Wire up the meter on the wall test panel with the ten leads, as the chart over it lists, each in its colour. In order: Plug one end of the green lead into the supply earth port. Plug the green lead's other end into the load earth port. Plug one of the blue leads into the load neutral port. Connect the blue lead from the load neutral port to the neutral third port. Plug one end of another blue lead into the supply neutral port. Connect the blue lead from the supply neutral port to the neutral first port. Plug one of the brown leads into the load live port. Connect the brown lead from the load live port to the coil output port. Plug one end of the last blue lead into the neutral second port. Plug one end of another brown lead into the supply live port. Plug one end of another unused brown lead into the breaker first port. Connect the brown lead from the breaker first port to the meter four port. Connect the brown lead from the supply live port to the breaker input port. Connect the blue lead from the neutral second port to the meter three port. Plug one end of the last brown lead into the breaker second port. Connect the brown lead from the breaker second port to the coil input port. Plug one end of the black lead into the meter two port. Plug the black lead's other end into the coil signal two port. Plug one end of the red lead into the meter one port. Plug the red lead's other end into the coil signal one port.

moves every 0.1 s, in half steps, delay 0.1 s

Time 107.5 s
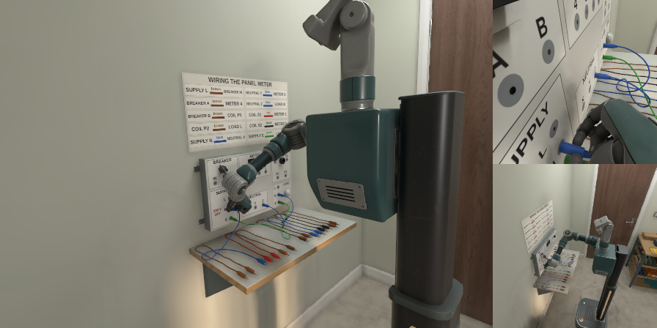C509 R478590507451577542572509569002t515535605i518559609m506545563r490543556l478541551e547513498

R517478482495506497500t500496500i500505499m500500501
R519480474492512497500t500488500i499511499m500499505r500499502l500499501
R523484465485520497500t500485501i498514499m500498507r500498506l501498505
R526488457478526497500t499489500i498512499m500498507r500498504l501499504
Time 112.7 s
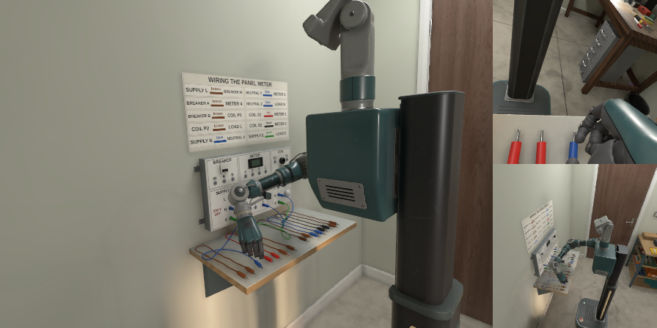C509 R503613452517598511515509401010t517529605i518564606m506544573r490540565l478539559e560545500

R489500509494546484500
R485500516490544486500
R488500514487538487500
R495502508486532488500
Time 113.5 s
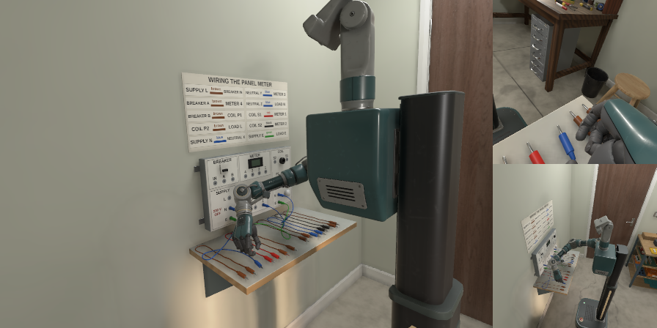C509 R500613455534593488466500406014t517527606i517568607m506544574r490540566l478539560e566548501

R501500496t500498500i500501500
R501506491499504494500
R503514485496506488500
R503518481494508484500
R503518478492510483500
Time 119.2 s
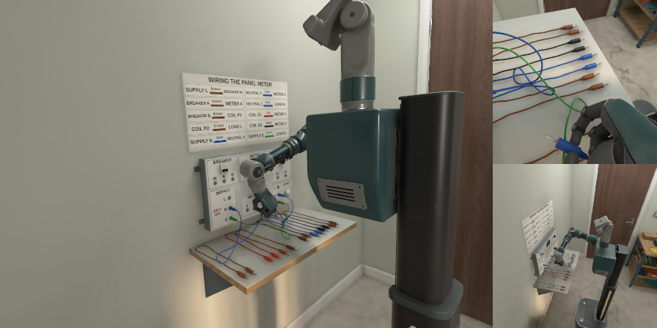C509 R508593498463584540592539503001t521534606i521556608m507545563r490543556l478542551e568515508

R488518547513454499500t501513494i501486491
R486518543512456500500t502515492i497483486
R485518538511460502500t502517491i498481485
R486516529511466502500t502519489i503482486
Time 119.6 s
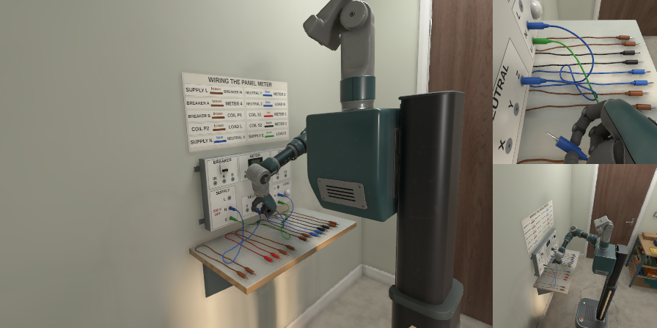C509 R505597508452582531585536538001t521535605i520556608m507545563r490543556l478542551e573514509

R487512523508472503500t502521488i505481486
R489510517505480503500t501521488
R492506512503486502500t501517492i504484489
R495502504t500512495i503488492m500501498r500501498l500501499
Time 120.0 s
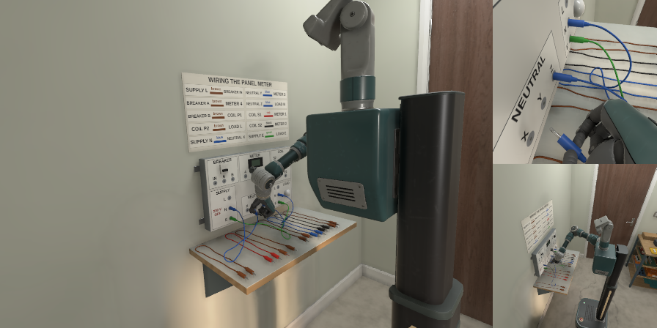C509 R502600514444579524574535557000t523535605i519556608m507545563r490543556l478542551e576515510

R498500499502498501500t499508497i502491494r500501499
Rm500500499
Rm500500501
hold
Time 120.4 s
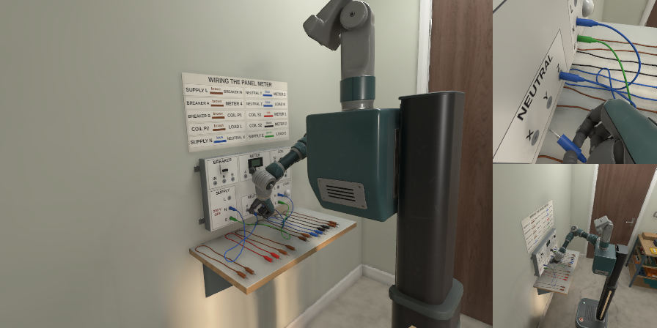C509 R501601515443579523572535560001t522535606i519556608m507546561r490544555l478543550e576515510

R499498497498496499500
R498498499498490499500
R499498502498486499500e509490501
R499498502497484498500
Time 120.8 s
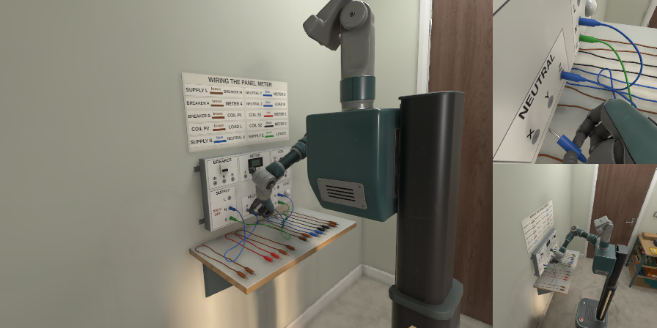C509 R501601515443579520570535562001t522535606i519556608m507546562r490544555l478543550e577515510

R497496501496484499500
R498498499496484499500
R498498499497484498500
R497498501497484498500t499508496r500500501l501499501
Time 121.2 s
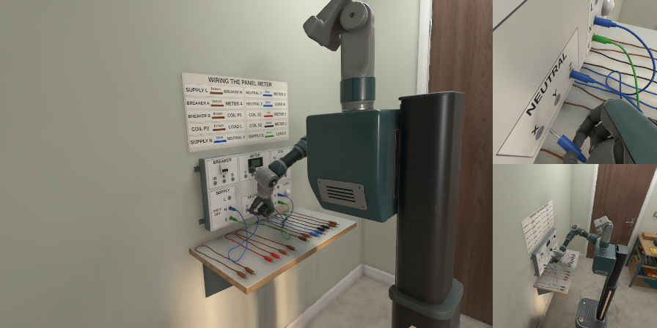C509 R501601515442580511563536569001t522535606i519556608m507546562r490544555l478543550e580513511

R498498503496484499500
R499498502496484499500
R498498499497484498500
R498498499498486499500
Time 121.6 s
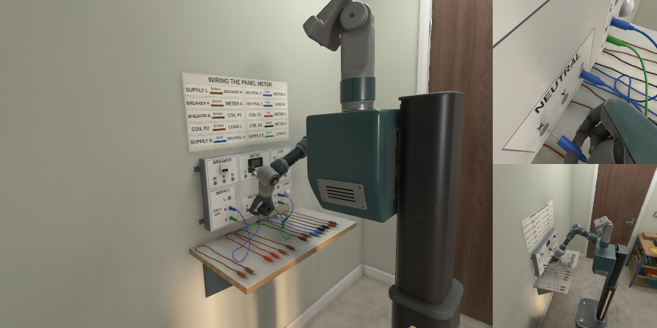C509 R500601515442581501555538575002t521534606i519556608m507546562r490544556l478542551e583512511

R497498501498490499500
hold
hold
hold
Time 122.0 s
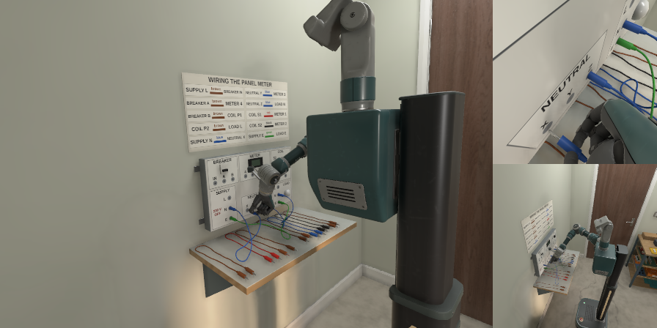C509 R500601516443582495549539578002t521534606i519556608m507546562r490544556l478542551e584511511

R501500498498504499500
R500500500497508498500
R496500502t498508496i502490493
R495500504
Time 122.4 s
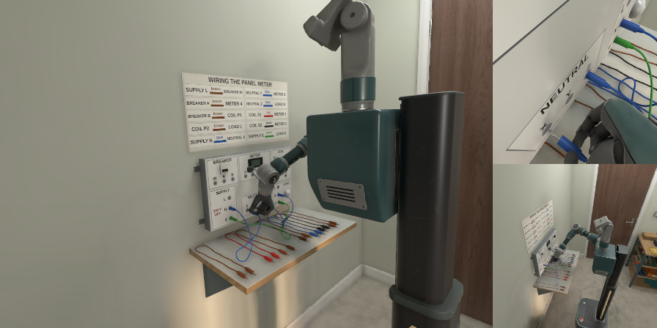C509 R500601516443582496552539576002t521534606i519556608m507546562r490544556l478542551e584511511

R496498502
R498496503500502500500
R497494505505504503500
R497494505508506505500t501510495i502489493
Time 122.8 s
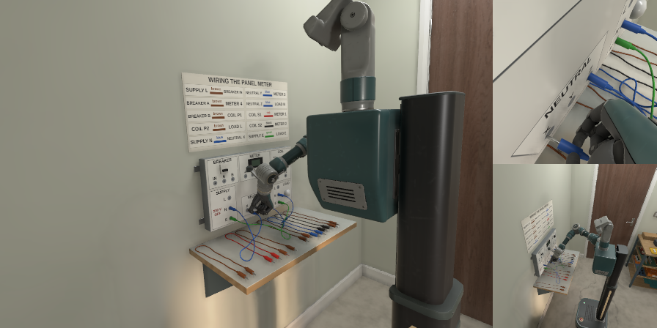C509 R499600517443582497553539575001t518534606i519556607m507546562r490544556l478542551e583511511

R498496503507504504500t503512494i503487491
Rt504515492i502485489
Rt504514493
Rt504514493
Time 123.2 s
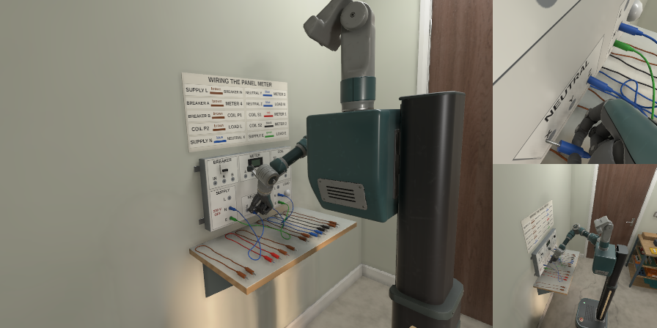C509 R499600518441581501554538576001t517535605i519556607m507546562r490544556l478542551e583512511

Rt504517491i504483488
Rt504519490i504482487
R501498496t505521488i505480485
R505498492e500492500
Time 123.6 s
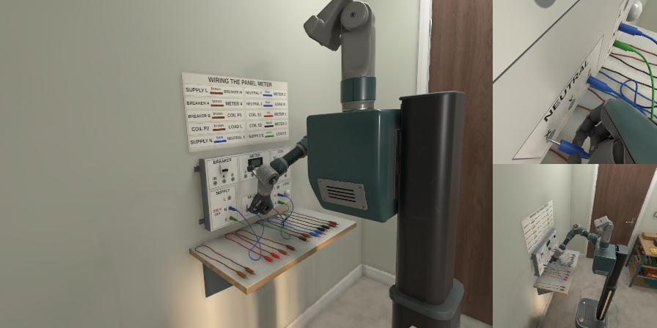C509 R499600518441581501553538576001t517535605i519556607m507546562r490544556l478542551e583512511

R508498488
R509500487t503517491i504483488
R509500487t502513494i503486491m500500499r499500498l500501499
Rt501508496i502490494
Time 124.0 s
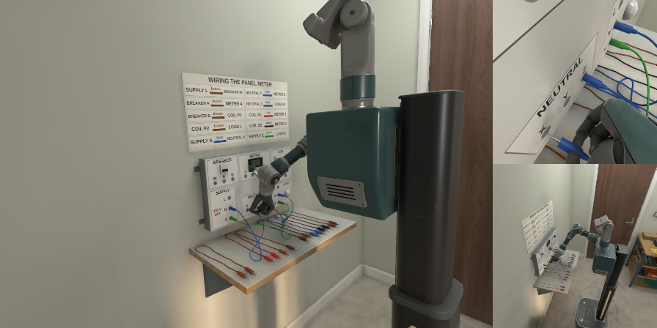C509 R500600516441581501554538575001t519535605i519556607m507546562r490544556l478542551e584511511

Rr500500499
Rt501508496m500500501
hold
R499502497500502500500
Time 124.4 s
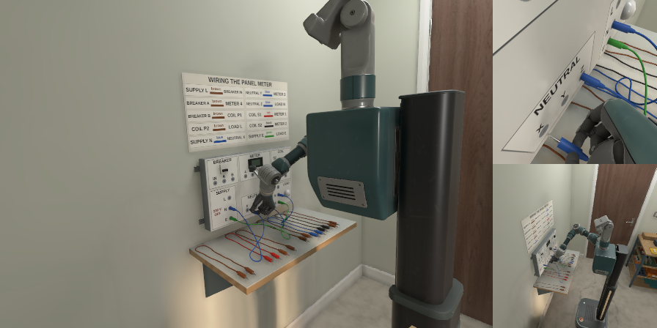C509 R501600516441581501554538575001t519534606i519556607m507546562r490543555l478543550e584511511

R498506499498506499500
R496508499495508497500
R494508498495510497500
R497508498498508496500
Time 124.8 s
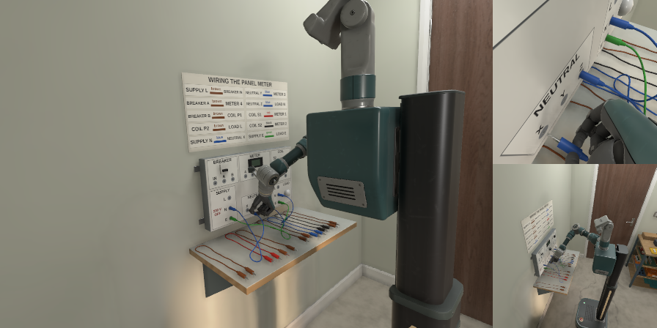C509 R500601516442582502558539572002t519534606i519556607m507546562r490543555l478543550e583511511

hold
hold
hold
R500498500
R497496501
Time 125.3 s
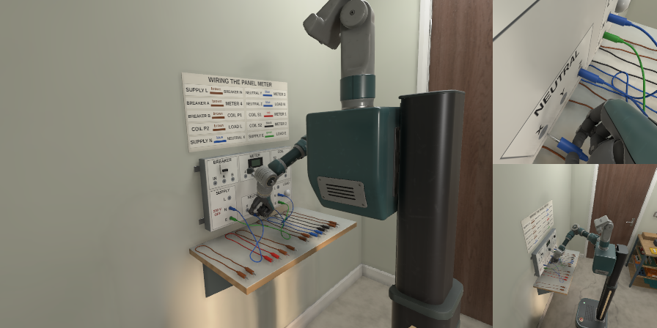C509 R500602516443582503560539570002t519534606i519556607m507546562r490543555l478543550e581512511

R496496502
R495496504502498501500
R495494504
R495492504
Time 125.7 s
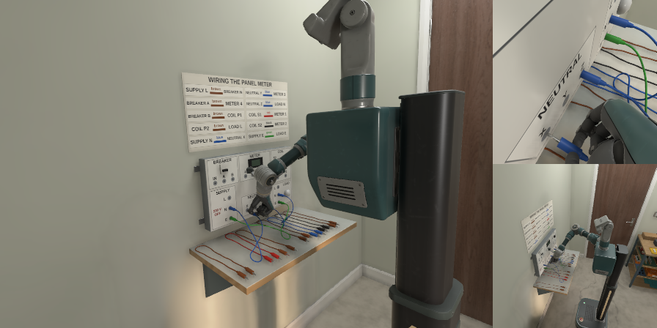C509 R499602517443582503559538571002t519534606i519556607m507546562r490543555l478543550e581512511

R496490502502504504500
R497490501506506506500
R498492499t500510496i502489493r500500501l500499501
R498496499503500502500t500512494i503487491
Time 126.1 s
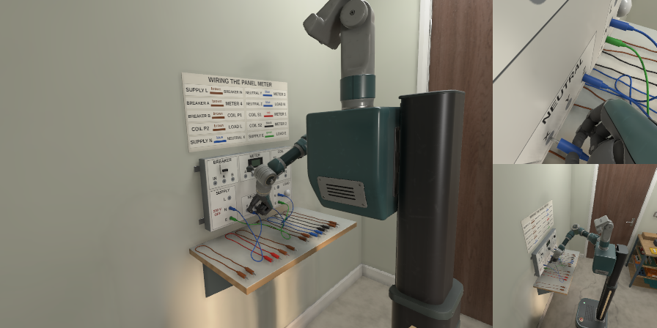C509 R499600518441581506560539570002t520534606i519556608m507546562r490543555l478543550e581512511

Rt501514492i502484488
Rt501516491i501481484
R498496496t503518490i504480484l501500500
Rt502516492i504482487
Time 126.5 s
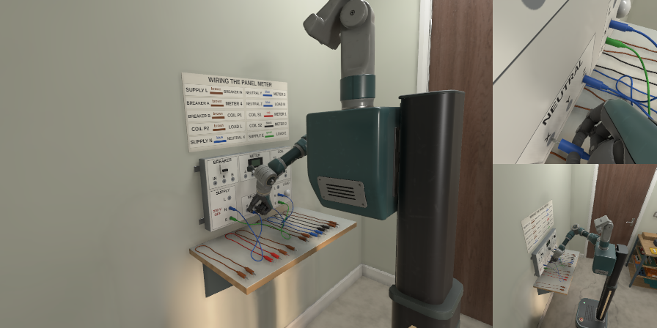C509 R498600518441580507560538571001t519535605i518557608m507546562r490543556l478542551e581512511

R501498496t502517491i504481486
R505498492t502519489i505479484
R509498487t502520488i505478482
R510498485
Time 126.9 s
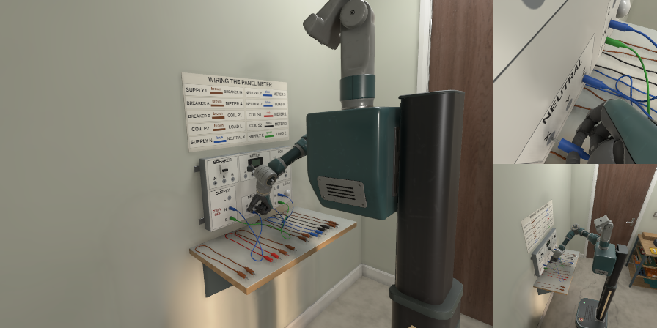C509 R499600518441580507560538571001t519535605i519557608m507546562r490543556l478542551e581512511

R509498487t503517490i505481485
Rt502513494i503485489m500500499r499501499l500501499
Rt502508496i503489492
Rt501507497i502490493r500500499
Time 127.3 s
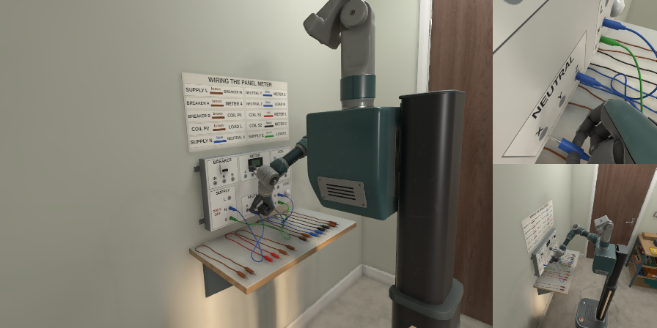C509 R500600516441580507559538571001t519535606i519556608m507546562r490544556l478542551e582512511

hold
hold
R499502497498504499500
R497504498498506496500
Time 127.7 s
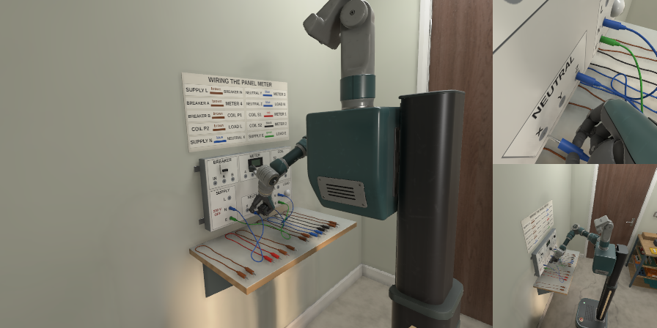C509 R500600516441580507560538571002t519534606i519556608m507546561r490544555l478543550e582512511

R494506498498508496500m500500501r500500501l500499501
R494506498497508498500
hold
hold
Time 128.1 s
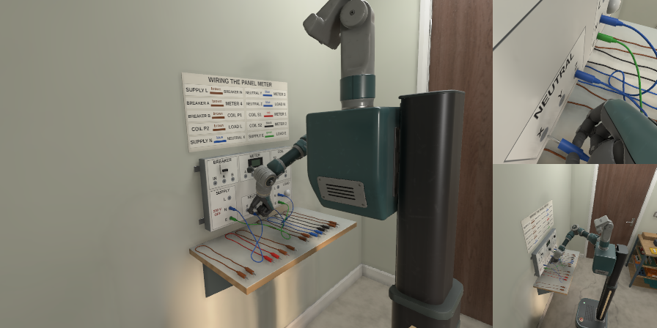C509 R499601516443581508564538566002t519534606i519556608m507546562r490544555l478542551e580513511

R499498497
hold
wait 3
R500496500502498501500
R498496503
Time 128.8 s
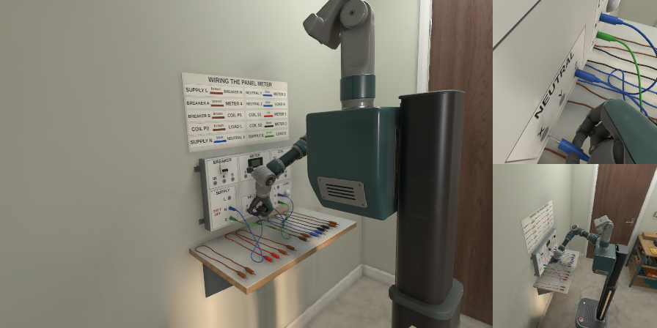C509 R499601516443582508564539566002t519534606i519556608m507546562r490544556l477542551e579513511

R495498504
R495496504
R498494503
R498492503503502502500
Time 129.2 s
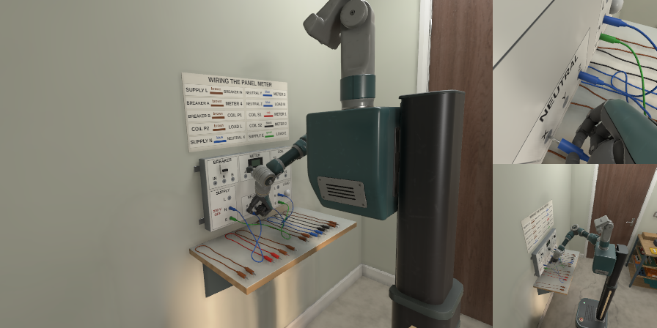C509 R498601517442581508564539567002t519534606i519556608m507546562r490544556l477542551e579513511

R499494502507504504500
R500496500
Rl501500500
Rt501510496i502488492
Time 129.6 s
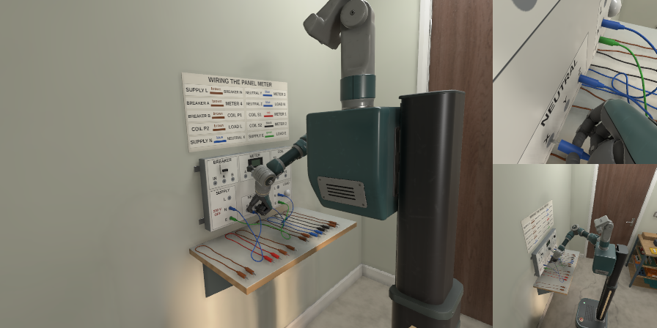C509 R498600518441580511564538567002t518534606i519556608m507546562r490544556l477542551e580513511

R498496499t501512494i503486490
Rt502514493i502483488
Rt502517491i501481485
R497498498505504503500t504519489i504480484
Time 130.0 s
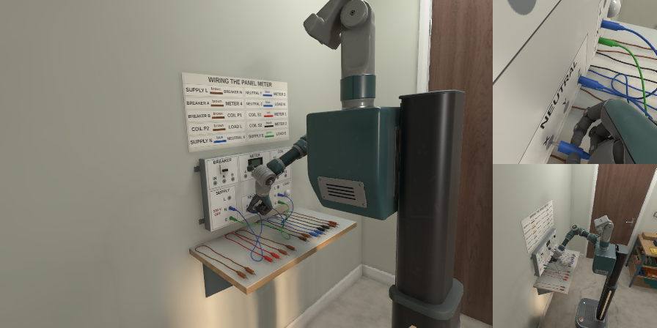C509 R498600519441580511564538567002t518535606i520557608m507546562r490544556l478542551e580513511

R494498501514514512500t504521487i505479482
R492500504519518515500
R490498508516512513500
R489496509509506508500
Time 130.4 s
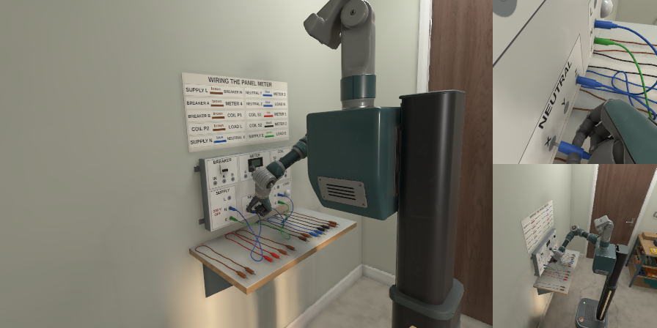C509 R497599520437574522567537565002t518535606i518557608m507546562r490544556l478542551e578515510

R487494508
R486494510
R485494509e488494500
R485494509
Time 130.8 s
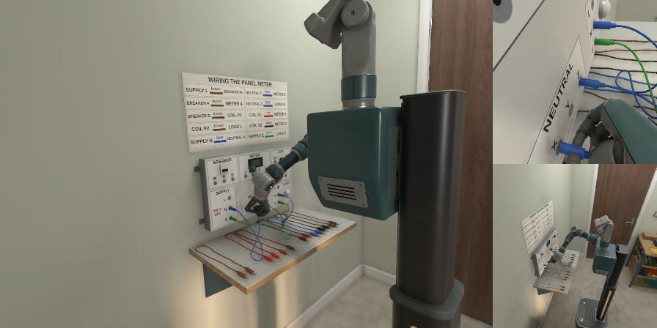C509 R496599521435571527567537564002t518535606i518557608m507546562r490544556l478542551e576516510

R484494513502500501500
R482494517
R480494520t503521486i505479484
R480494520
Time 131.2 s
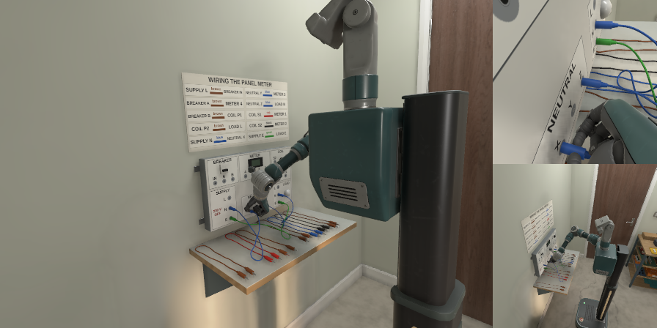C509 R495599522435572527568537564002t517535605i518557608m507546562r490544556l478542551e575515510

hold
R488496514
R501500503
R507500497
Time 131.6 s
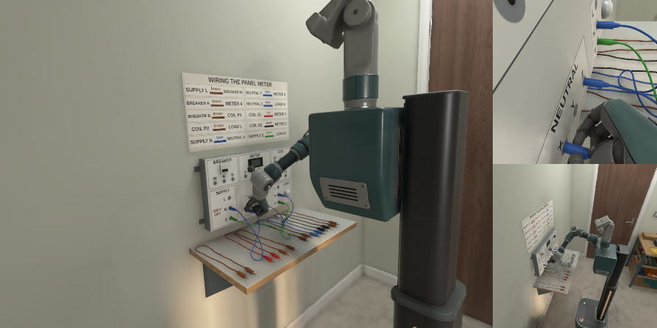C509 R494599522435571527568537564001t515536604i518558608m507546562r490544556l478542551e575516510

R507502497
R505500496
hold
hold
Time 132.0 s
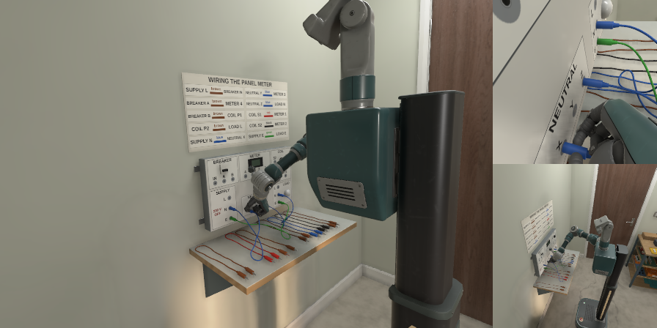C509 R495599522435571527567537564001t516536605i518558608m507546562r490544556l478542551e576515510

R501500498t503512494i503487492
R502500501t500501499i500498499
Rt500499500i500501500
R504500498
R509494497t500499500
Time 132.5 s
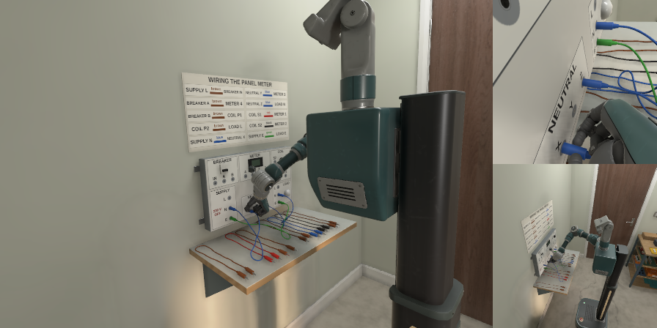C509 R495599522435571527567537564003t515535605i518559609m507546562r490544556l478542551e576515510

R514486493t500499500i500501500
R522480488497504498500t500493500i499507500m500499502r500499502l500499501
R528476483492510495500t500486499i499513499m500499506r500498503l500498504
R535474475487518491500t499484501i498515499r500498507l500499503
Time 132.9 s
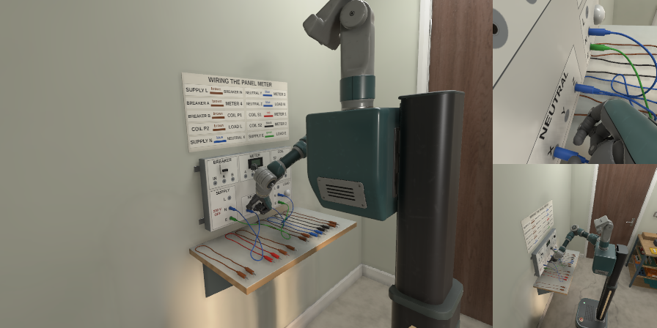C509 R499596521436572527569538562010t516530606i518563609m507545564r490543557l478541551e579514511

R544478469481524490500t500490501m500500506r500499504l501499505
R558480471478530490500t500496501m500500505e523482501
R569482476475534491500t501500500m500499505r500500502l500500503
R581486482471536493500l500500502
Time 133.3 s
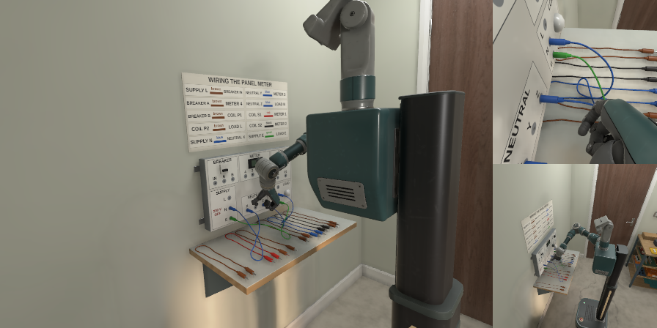C509 R510592515447580528582540541028t515517607i516576608m507544571r490541562l479540557e583510511

R590488490472538496500r500500502l500500502
R597494502474538500500r500500502
R599498510477538502500m500500501
R602502517482538502500r500499501l501499501
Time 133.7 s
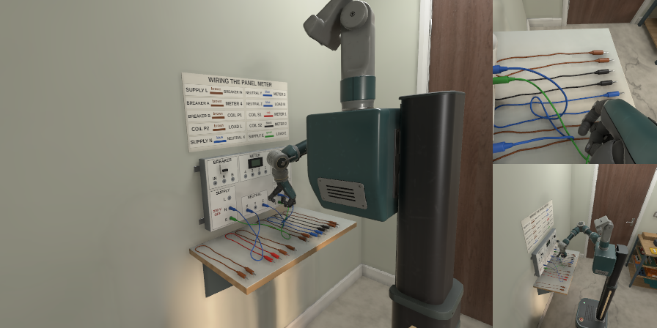C509 R531590515456586524590544508027t516518606i516576608m507543574r490541565l478540559e600509511

R602508519483538503500r500499501e602506476
R604514523486538503500
R602518527488538500500
R601526525491538496500
